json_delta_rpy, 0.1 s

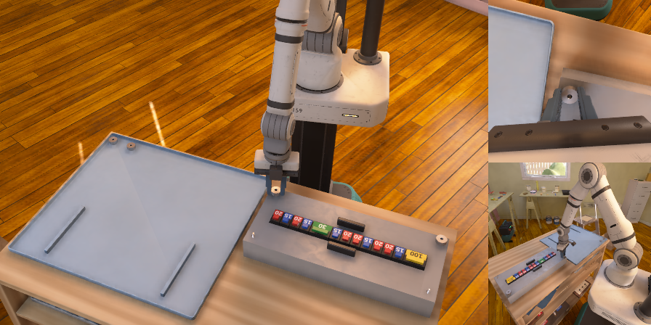R 472 -62 883, 0 0 -100, -8 100 0, 24. Base. Camera 1563 72 2003, -72 -14 -68, -18 98 -2

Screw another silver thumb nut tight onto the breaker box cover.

{"arm": {"position": {"x": 0.0, "y": 0.0, "z": -1.0}, "rotation": {"roll": 0.0, "pitch": 0.0, "yaw": 2.5}, "grip": 0.31}}
